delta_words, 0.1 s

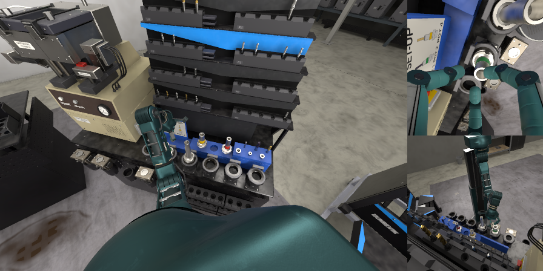R -176 580 451, -3 99 10, -40 8 -91, 32, tips 0 -26 150, 20 12 150, -20 11 150. Base. Head -35 52. Camera 835, 0 79 61, 100 0 0

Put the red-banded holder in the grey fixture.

R right 48 up 26 away 13 tipaway 8 cw 2 tipleft 1 close 6t500500500i499500500m500500500 B500500500 E501500
